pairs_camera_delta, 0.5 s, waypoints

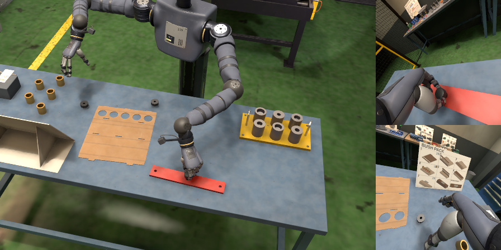R -528 -271 1854, 18 80 57, -63 54 -56, 96, tips 15 -12 123, 21 106 124, 4 106 125, -13 107 122, -28 104 102. L 1 212 1639, -5 69 72, -43 -67 61, 12, tips 15 -26 124, 15 -64 125, 7 -44 67, -10 -40 60, -21 -39 54. Base. Camera 1371, 5 -69 -72

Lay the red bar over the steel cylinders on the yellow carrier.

R: position x=+0 y=-1 z=+0 rotation rx=-0.1 ry=+0.0 rz=+0.0 thumb thumb_x=+0 thumb_y=+0 thumb_z=+0 index index_x=+0 index_y=+0 index_z=+0 middle middle_x=+0 middle_y=+0 middle_z=+0 ring ring_x=+0 ring_y=+0 ring_z=+0 little little_x=+0 little_y=+0 little_z=+0 | L: position x=+4 y=-61 z=-63 rotation rx=-0.2 ry=-0.1 rz=+0.1 grip=-12 thumb thumb_x=+5 thumb_y=-40 thumb_z=-18 index index_x=+8 index_y=+39 index_z=-21 middle middle_x=+0 middle_y=-1 middle_z=-4 ring ring_x=+0 ring_y=-1 ring_z=-3 little little_x=+0 little_y=-1 little_z=-3
